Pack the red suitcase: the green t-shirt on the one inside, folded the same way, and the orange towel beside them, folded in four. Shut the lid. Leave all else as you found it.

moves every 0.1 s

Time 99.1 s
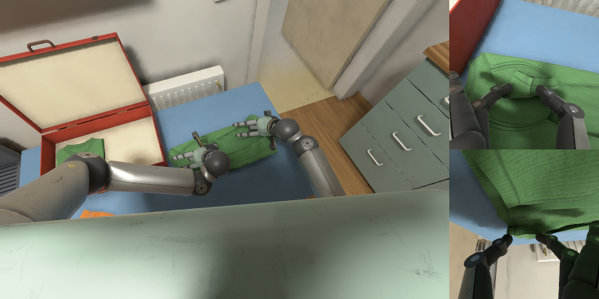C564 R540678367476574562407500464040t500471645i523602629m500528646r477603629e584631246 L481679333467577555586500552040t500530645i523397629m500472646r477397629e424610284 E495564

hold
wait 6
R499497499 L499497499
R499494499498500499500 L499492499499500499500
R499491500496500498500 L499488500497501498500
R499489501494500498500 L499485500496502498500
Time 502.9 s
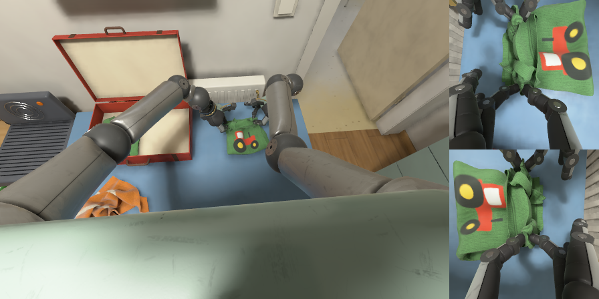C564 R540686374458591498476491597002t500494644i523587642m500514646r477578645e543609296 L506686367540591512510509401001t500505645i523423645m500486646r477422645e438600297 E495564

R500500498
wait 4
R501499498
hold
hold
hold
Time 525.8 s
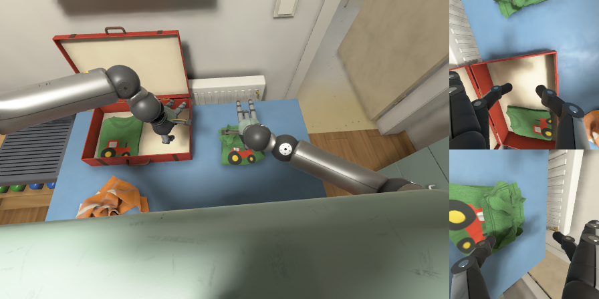C564 R525667351494579561493438578099t500440645i523600631m500557646r477602629e607615271 L457659345506596529482530406040t500530645i523398630m500472647r477397629e390571291 E495564

hold
R499503497
R498506495 L500499499
R498509494
R498510494
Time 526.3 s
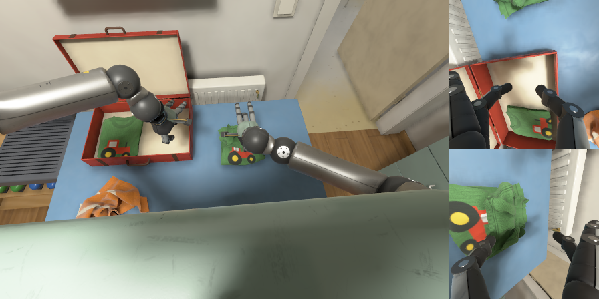C564 R524669349494579561493439579099t500440645i523600631m500557646r477602629e607615272 L457659345506596529482530406040t500529645i523398630m500472647r477397629e390571291 E495564

R498511495
R498513496
R498514497
R497514498
R497516500
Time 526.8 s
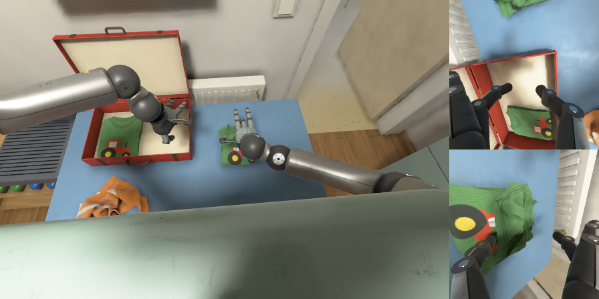C564 R523677348495579561493439579099t500440645i523600631m500557646r477602629e606614274 L457659345506596529482530406040t500530645i523398630m500472647r477397629e390571291 E495564

R498516502
R498513504e494501505
R498507506
R499503508
R499500510
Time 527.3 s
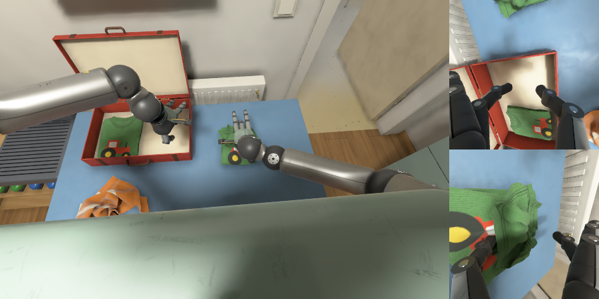C564 R522683351495579561493438579099t500440645i523600631m500557646r477602629e603615276 L457659345506596529482530406040t500529645i523398630m500472647r477397629e390571291 E495564

R499499511
R498499512
R499499511
R499498510
R500499506
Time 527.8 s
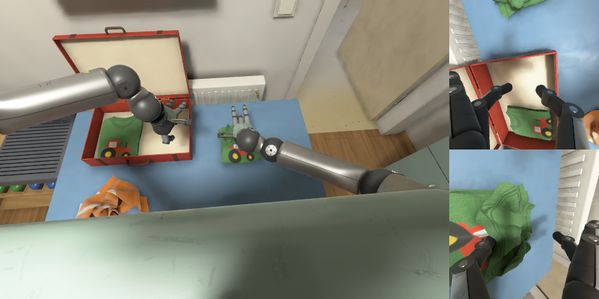C564 R521682357494579561493439579100t500440645i523600631m500557646r477602629e600616277 L457659345506596529482530406040t500530645i523398630m500472647r477397629e390571291 E495564

hold
hold
hold
hold
R500499499
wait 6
R500496501
R500492502
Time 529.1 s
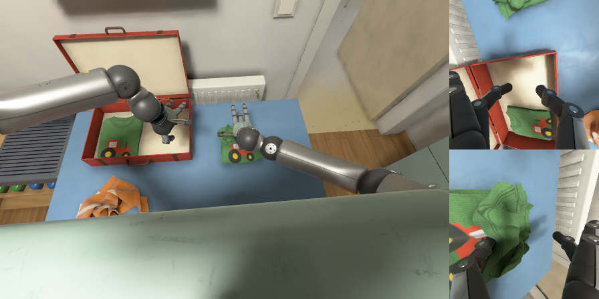C564 R521682358494579561493438579100t500440645i523600631m500557646r477602629e600616277 L457659345506596529482530406040t500530645i523398630m500472647r477397629e390571291 E495564

R499490504
R500489505
R499488506
R499488507
R498488509
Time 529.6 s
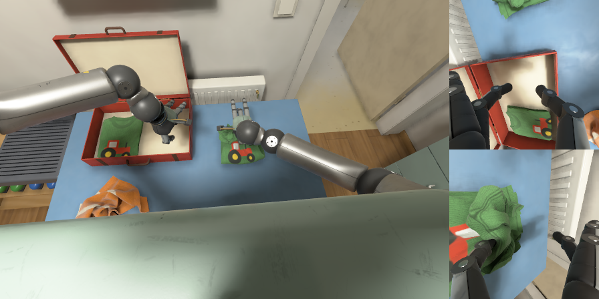C564 R521676362494579561493438579100t500440645i523600631m500557646r477602629e599617277 L457659345506596529482530406040t500530645i523398630m500472647r477397629e390571291 E495564

R498487511
R499487512
R499489513
R499492514
R499495514
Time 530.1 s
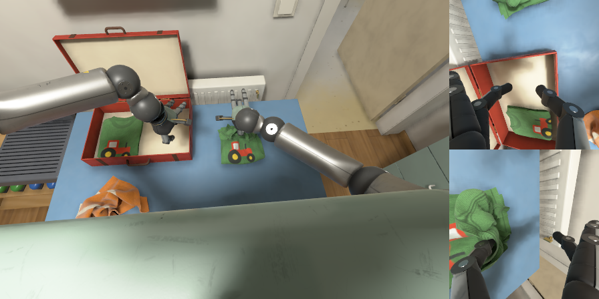C564 R520671369495579561493438579100t500440645i523600631m500557646r477602629e595618279 L457659345506596529482530406040t500530645i523398630m500472647r477397629e390571291 E495564

R498498513
R499500513
R500500512
R499501511
R499501510
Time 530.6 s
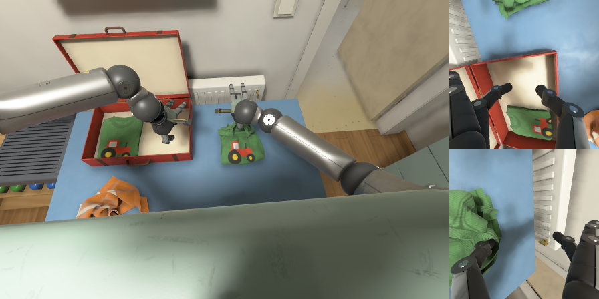C564 R519671376494579561493438579100t500440645i523600631m500557646r477602629e590618282 L457659345506596529482530406040t500530645i523398630m500472647r477397629e390571291 E495564

R500501508
R501501504
hold
R500499499
hold
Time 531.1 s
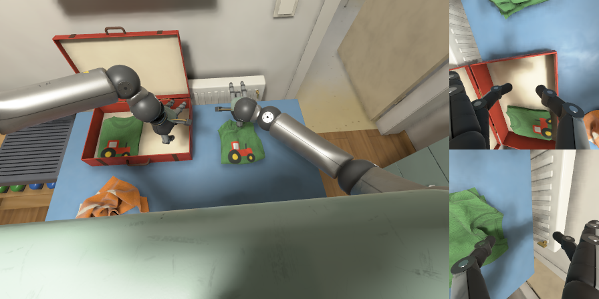C564 R519672378494579561493438578100t500440645i523600631m500557646r477602629e589617283 L457659345506596529482530406040t500530645i523398630m500472647r477397629e390571291 E495564

hold
hold
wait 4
R504497499499502502500t500504500i500502498m500497500e499501499
R508495498497504505500t500507500m500494500e498504494
R511495496495505506500t500510500m500490500
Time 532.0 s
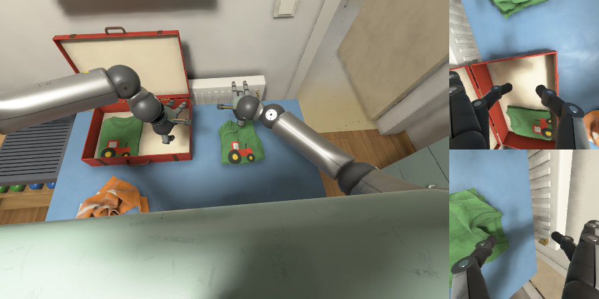C564 R521670378493580559499441580092t500444645i523600632m500554646r477602629e589618282 L457659345506596529482530406040t500530645i523398630m500472647r477397629e390571291 E495564

R512495495495506507500t500510500i500503497m500489500
R513495495494506508500t500508500m500488500
R514495495494507509500t500506500m500489500
R514495495493508509500t500506500m500488500
R515496494493508510500t500507500m500489500
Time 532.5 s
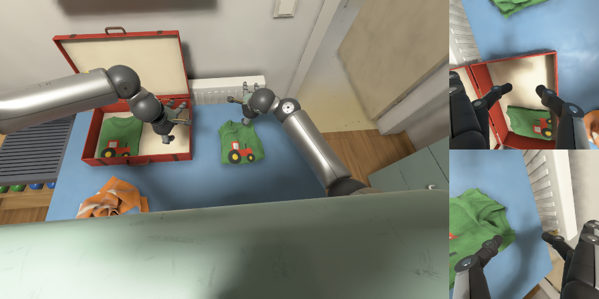C564 R528668376487585551518452586065t500454645i523599632m500537646r477602629e583624273 L457659345506596529482530406040t500530645i523398630m500472647r477397629e390571291 E495564

R515497493492508510500t500508500m500495500
R514498493492509510500t500508500m500496500
R513498492492509511500t500510500
R513499492492510511500t500502500i500503497m500495500
R512500491492511510500t500506499i500501499m500487498r500496503e475502499
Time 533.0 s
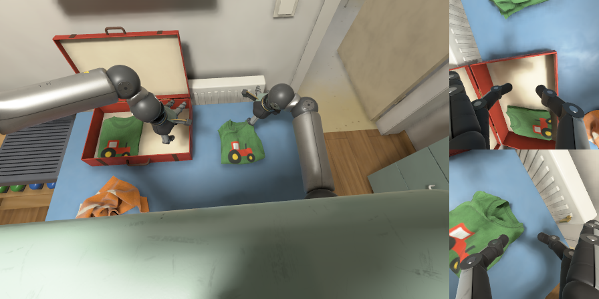C564 R535668372477588541541471586049t500464645i523599633m500530646r477602629e568629267 L457659345506596529482530406040t500530645i523398630m500472647r477397629e390571291 E495564

R510501491493512508500t500502500i500504497m500500501r500501500e481501499
R510502491494514506500t500503500m500500499
R510504490495514506500t500502500m500506501
R509505489495513505500
R507506490495513505500
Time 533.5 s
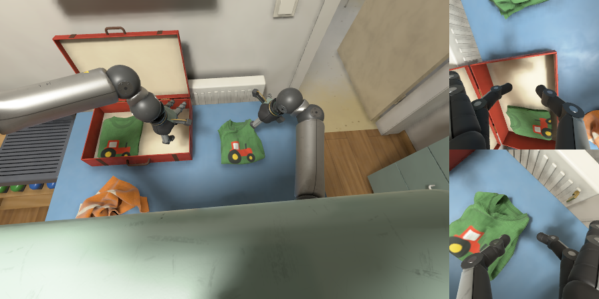C564 R540670367476590537564486575046t500467645i523602629m500530647r477603629e559630263 L457659345506596529482530406040t500530645i523398630m500472647r477397629e390571291 E495564

R506508490495513505500
R505508490496512504500
R505507491496510504500
R504508491497509504500
R503507492497508503500
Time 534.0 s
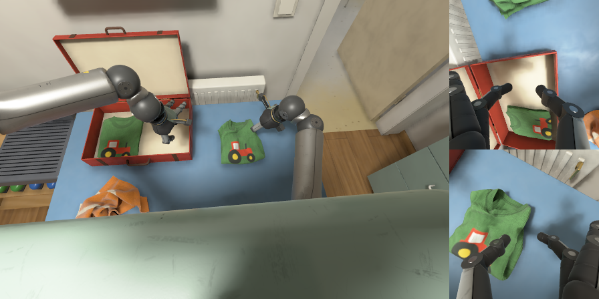C564 R542675362476590535579497561046t500467645i523603629m500530647r477603629e555631258 L457659345506596529482530406040t500530645i523398630m500472647r477397629e390571291 E495564

R503506493497507502500
R502503496
R501501498500501501500
hold
hold
hold
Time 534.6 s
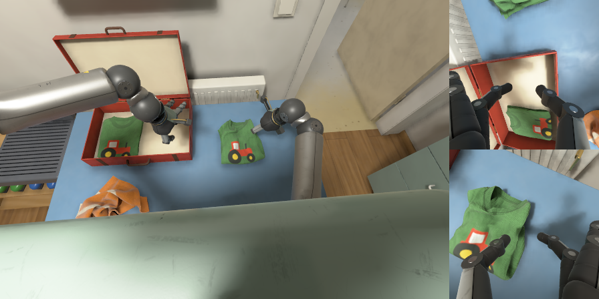C564 R543677361476591535582500557046t500467645i523603629m500530647r477603629e555631256 L457659345506596529482530406040t500530645i523398630m500472647r477397629e390571291 E495564

L502499500501501500500
L507498502502503499500
L514498504504505499500
L521497508506507499500e506510502
L527496510507509498500e508514501
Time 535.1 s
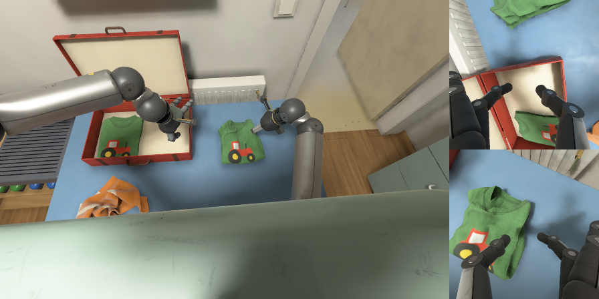C564 R543676361476591535582500557046t500467645i523603629m500530647r477603629e555631256 L464658348510593535475536410040t500530645i523398630m500472647r477397629e391573292 E495564

L532494512509511498500e510515501
L538491514511512498500e512516502
L541488515513512498500e513519501
L543485516515512498500e514521500
L543482517516512499500e516524498
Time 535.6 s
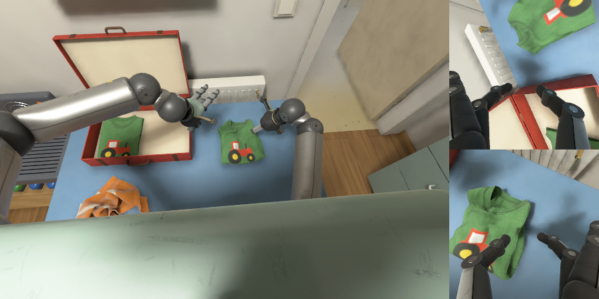C564 R543677361476591535582500557046t500467645i523603629m500530647r477603629e555631256 L486652357523583551458556429040t500530645i523398630m500472647r477397629e398582292 E495564

L541480517516510501500e518526497
L538478516516508502500e520526496
L534476515516506503500e520528493
L527476513514504504500e520528491
L520478511512502506500e522528490
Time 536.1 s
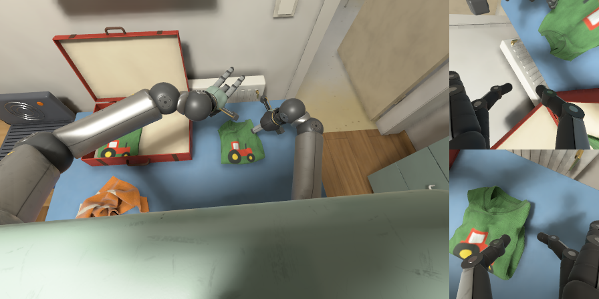C564 R543677361476591535582500557046t500467645i523603629m500530647r477603629e555631256 L504640367525568569447569451040t500530645i523398630m500472647r477397629e409597290 E495564

L512480510510499508500e523528488
L505485508507498509500e523527486
L499489504503497509500e523525485
L492495501499495510500e523523484
L486500497496495510500e523521483
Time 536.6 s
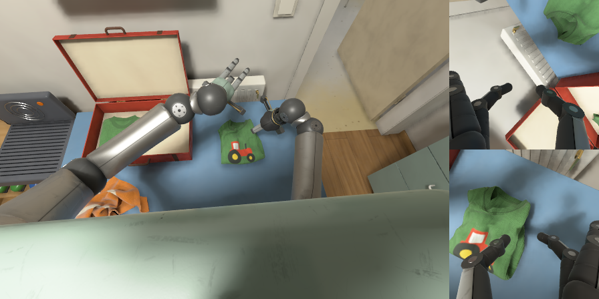C564 R543677361476591535582500557046t500467645i523603629m500530647r477603629e555631256 L503634370510568573438561451040t500530645i523398630m500472647r477397629e422612281 E495564

R500499499 L479507493492494510500e522519483
L474512489488494510500e522518483
L473517485484494509500e522516483
L475519480482496507500
L478521476482497505500
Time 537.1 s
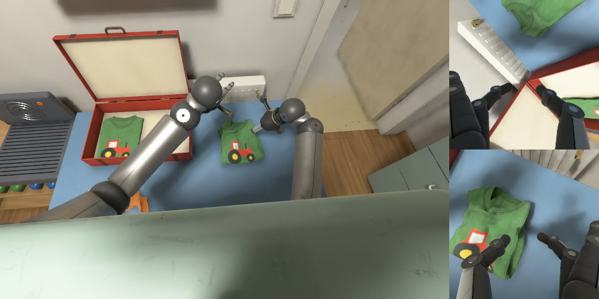C564 R543676361476591535582500557046t500467645i523603629m500530647r477603629e554631257 L489643362493585552436536432040t500530645i523398630m500472647r477397629e434622270 E495564

L481520475483498504500e515509486
L486519475484500502500e513507488
L490516476485500500500e513506489
L492512479488500500500e511505491
L495509484491501499500e508503493
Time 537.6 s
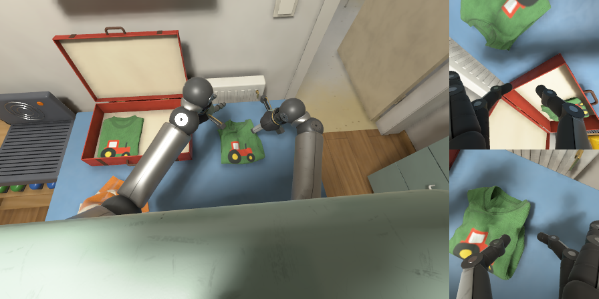C564 R543677361476591535582500557046t500467645i523603629m500530647r477603629e554631257 L483652349491596527436515425040t500530645i523398630m500472647r477397629e441627263 E495564

L497506488494501499500
L498503494497500500500
hold
hold
R498500499 L505503502500501501500t500501500
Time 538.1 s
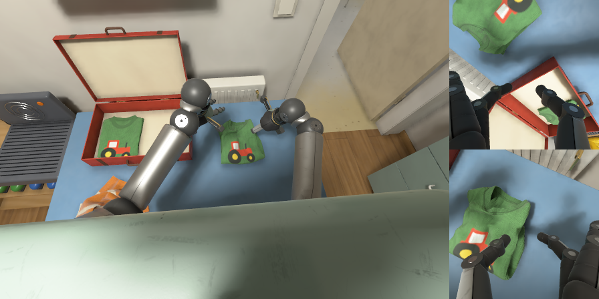C564 R543677361476591535582500557046t500467645i523603629m500530647r477603629e555631257 L482654347492597523435512425040t500530645i523398630m500472647r477397629e442627261 E495564

R497501500 L511507505499502502500t500503500m500497500
R496502500500501500500 L515510507499503502500
R495502500 L516513509500504502500
R493502500500501500500 L517516510500504503500
R493503500 L518517510500505503500
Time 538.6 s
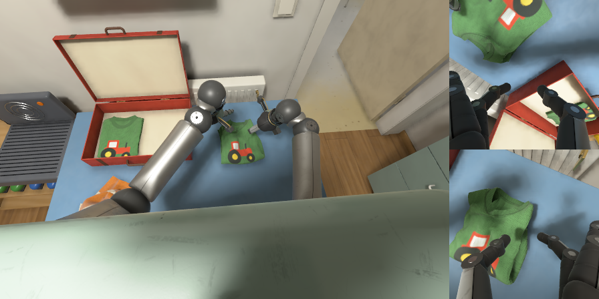C564 R540678362476591535583500556046t500467645i523603629m500530647r477603629e557632256 L491662353488597522430508429045t500532645i523398630m500469647r477397629e447625266 E495564

R493503500500501500500 L517520509500505503500
R494503500 L516521509500505503500
R493503500 L515522509499505502500
R492503500500501500500 L513522508499505500500
R494503500 L510521506499504499500
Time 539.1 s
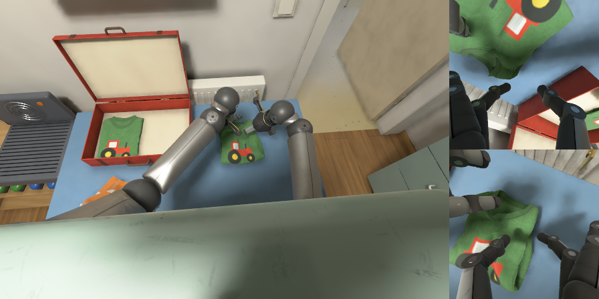C564 R536681362477591535584500555046t500467645i523603629m500530647r477603629e559632256 L499674358486597521424504436045t500532645i523398630m500469647r477397629e453622271 E495564

R494502500 L508519505499504499500
R495502500 L507517505500503500500
R496501500501501500500 L505514503500503500500
R498500500 L502508501
R498499499
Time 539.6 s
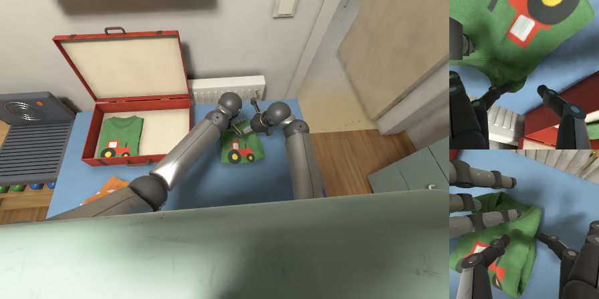C564 R534682362477591536584500554046t500467645i523603629m500530647r477603629e561632255 L502682360487597521421503439045t500532645i523398630m500469647r477397629e457621273 E495564

hold
hold
R500499499
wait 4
R499502499499500499500 L499502500500500499500
R500505498498499499500 L499506500499500498500
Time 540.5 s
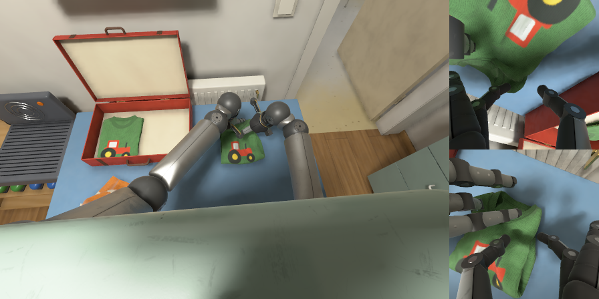C564 R534682362478591535584500554046t500467645i523603629m500530647r477603629e561632256 L502682360489597521421504439045t500532645i523398630m500469647r477397629e458621273 E495564

R500507498497499499500 L500508499499500498500
R500508498497500500500 L501509499499500498500
R500510498497500499500 L501510500499500497500
R500511498496499499500 L500510500499500497500
R500511498496499499500 L500511500499501497500
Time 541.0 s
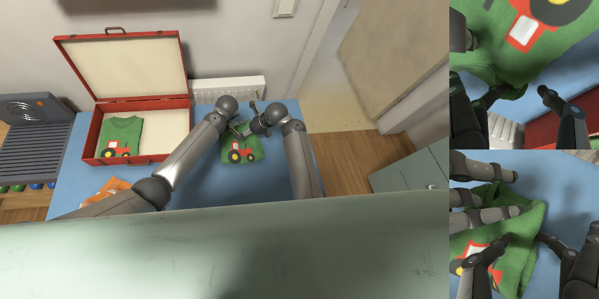C564 R535688362478593528583503555046t500467645i523603629m500530647r477603629e561631259 L502688361493598519421506439045t500532645i523398630m500469647r477397629e460621272 E495564

R500510498496500499500 L500511500499501497500
R500510498497500499500 L500510500499500497500
R500509498497499499500 L501509499499500497500
R500507498497499499500 L501508499500500497500
R500506498 L500507499500500498500
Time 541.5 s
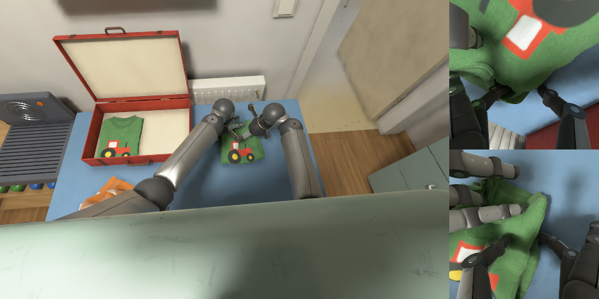C564 R535693361479595522583505556046t500467645i523603629m500530647r477603629e561631262 L503694361498599517421509439045t500532645i523398630m500469647r477397629e462621272 E495564

R500504498499500500500
hold
Lm500499500
R500500499500500499500
Rt500500501
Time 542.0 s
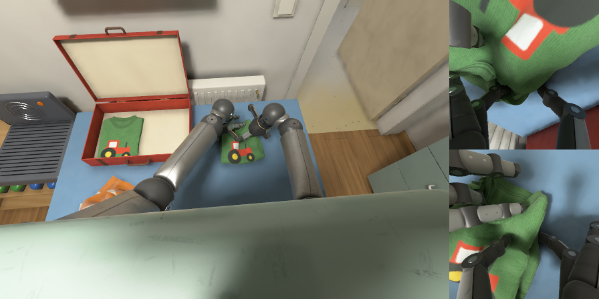C564 R535694361480595522583505556045t500467645i523603629m500530647r477603629e561630262 L503694361499598517421510440045t500532645i523398630m500470646r477397629e462621272 E495564

hold
Lm500498501
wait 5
Lm500498501
hold
hold
hold
hold
Lm500498501
Rt500499500
R500502499499500501500 L499502499500501499500e497500503
R500503499498499502500e499498507 L498503499501501498500
R500502499498498503500 L498503499502500497500
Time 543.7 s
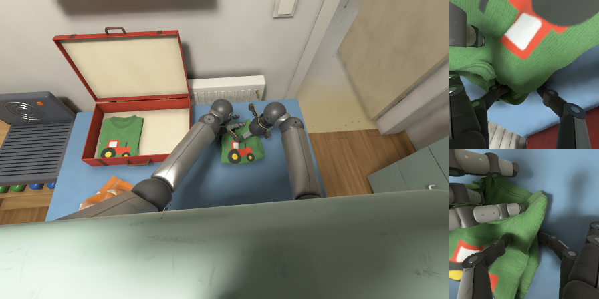C564 R535694361477595520582508556045t500467645i523603629m500530647r477603629e560630264 L503694361502598519421513440045t500532645i523398630m500469647r477397629e461621272 E495564

hold
R499502498m500501500 Lm500498501
hold
Lt500501501
hold
Lm500499500
Rt500501500 Lm500501500
Rt500504500m500496500 Lt500496500m500505499
Rt500505500m500495500 Lt500495500m500506499
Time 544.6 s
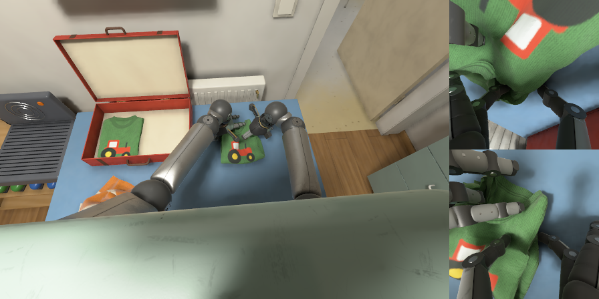C564 R535694362476595519582509557045t500468645i523603629m500531646r477603629e559630265 L503694362502598519421513440045t500532645i523398630m500469647r477397629e460622271 E495564

Rt500505500 Lm500506500
Rt500505500m500495500 Lt500495500m500505500
Rt500505500m500496500 Lt500495500m500505500
Rt500505500m500496500 Lt500495500m500506500
Rt500501500m500496500 Lt500495500
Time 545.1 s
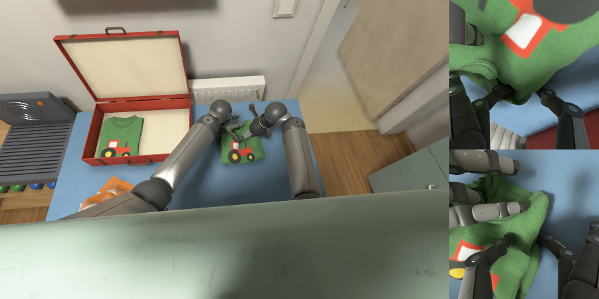C564 R535694361476595519582510557036t500471645i523603629m500524646r477603629e559630265 L503694362502598519421514440037t500528645i523398630m500474647r477397629e460622271 E495564

Rm500496500 L499503498t500495500m500506500
Rm500496500 Lt500495500m500506499
Rm500495500 Lt500495500m500506499
Rm500495500 Lt500495500m500506499
Rm500495500 Lt500495500
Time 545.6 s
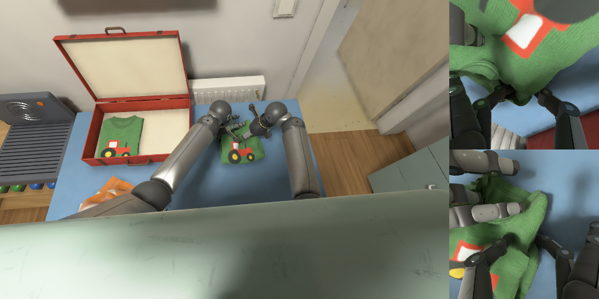C564 R535694361475595519582510557031t500470645i523603629m500519647r477603629e559630265 L503694362503598520421514440027t500522645i523398630m500477647r477397629e460622271 E495564

Rm500495500 Lt500495500m500501500
Rm500495500 Lt500495500
Rt500501500m500495500 Lt500495500
Rm500494500 Lt500495500
Rm500494500 Lt500495500m500501500
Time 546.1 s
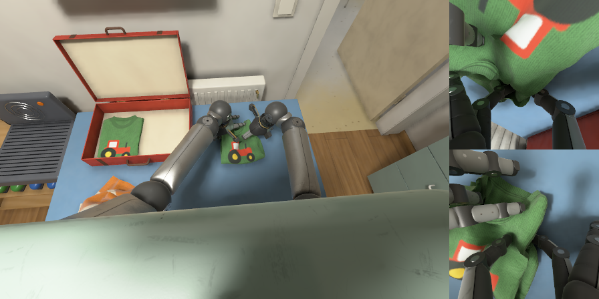C564 R535694361475595519582510557025t500470645i523603629m500513647r477603629e559630265 L503694361503598520421515440020t500515645i523398630m500477647r477397629e460622271 E495564

Rm500494500 Lt500495500
Rm500493499 Lt500495500
Rm500493499 Lt500495500m500501500
Rm500493499 Lt500495500
Rm500493499 Lt500495500m500501500
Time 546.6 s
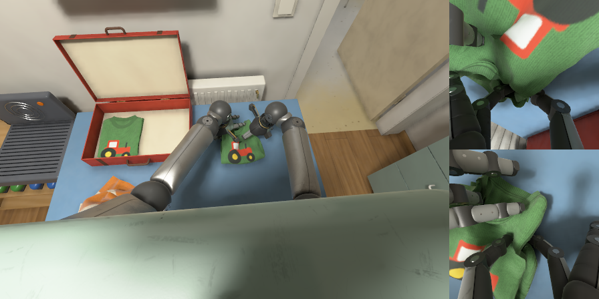C564 R535694361475595519582510557019t500470645i523603629m500506648r477603629e559630265 L503694361503598520421515440015t500510645i523398630m500477646r477397629e460622271 E495564

Rt500505499i500499501m500493497r500499501 Lt500495500m500500501
Rt500512497i500496504m500485492r500494505 Lt500494500
Rt500518495i500494505m500478487 Lt500496499m500501500
Ri500493506r500494505 Lt500493497i500501501m500511497r500501501
Ri500492506r500494505 Lt500488494i500504503m500520494r500505504
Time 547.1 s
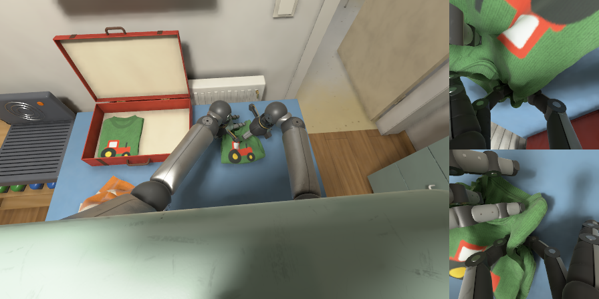C564 R535694361475595519582510557006t500474644i523596635m500497644r477597633e559630265 L503694361503598520421515440010t500505645i523398630m500477646r477397629e460622271 E495564

Rt500515496i500494504r500494505 Lt500486492i500507506m500525491r500507506
Rr500493505 Li500506505r500506505
Ri500495503 Li500506505r500506505
Ri500494504r500494504 Li500506505r500506505
Ri500494504r500493504 Li500506504r500507505
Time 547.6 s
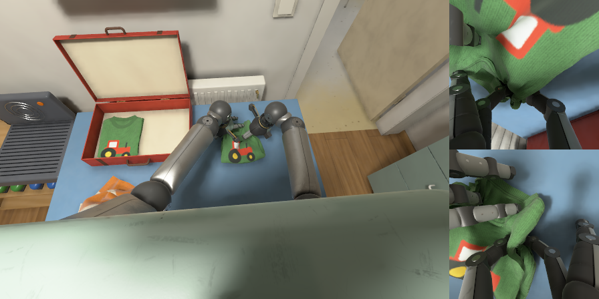C564 R535694361476595519582509557006t500474644i523588641m500498644r477593637e559630265 L503694361503598520421515440004t500501643i523406637m500480646r477406637e460622271 E495564

Rr500493504 Li500505503
Ri500499500r500493504 Li500504502
Rr500493504 Li500505503r500503502
Li500506504r500503502
Ri500497501r500493504 Li500506503
